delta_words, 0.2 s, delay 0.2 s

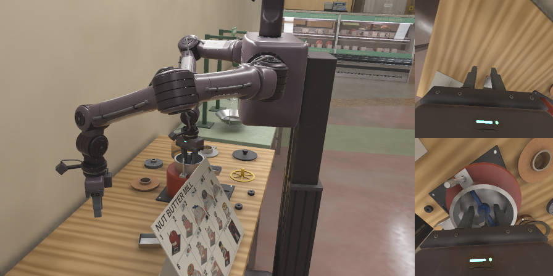R -51 651 1343, 0 100 0, -76 0 65, 43. L -300 606 931, 0 100 0, -19 0 98, 30. Base. Camera 780, 1 37 93, 100 -3 0

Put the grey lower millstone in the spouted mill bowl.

R up 15 near 1 open 3 L right 0 B500500500
